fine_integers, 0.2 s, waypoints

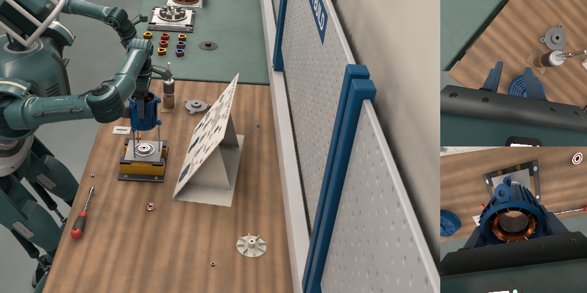R 397 1 233, 0 0 -100, -1 -100 0, 84. L 349 463 183, 45 23 -86, 45 -89 0, 40. Base. Camera 616 -1591 1211, 2 82 -57, 100 1 6
39745,91,23325,31406,-102,75,8429,34854,46287,18332,-28421,-6740,-7665,4019,0,0,0

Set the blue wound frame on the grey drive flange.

39692,87,21743,31411,-110,27,7262,34795,46311,18352,-28420,-6742,-7677,4019,2,0,0
